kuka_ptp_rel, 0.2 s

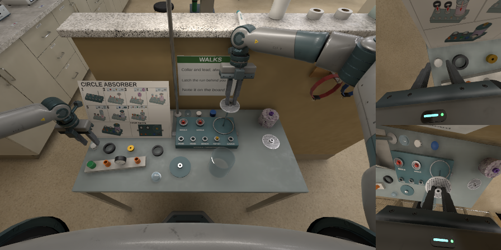R joints 88 31 -98 83 -78 90 -129, 618 -189 226, -27 1 -96, 0 -100 0, 21. L joints 55 68 -82 98 -108 68 -147, 509 485 47, 0 1 -100, 0 -100 -1, 50. Torso joints 835. Base. Head 0 55. Camera 128 2 749, 57 0 -82, 0 -100 0

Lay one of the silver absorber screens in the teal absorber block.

R: PTP_REL {A1 -0.60, A2 -0.06, A3 -0.17, A4 -0.30, A5 -0.43, A6 -0.50, A7 -0.28}
R: GRIP(19.0)
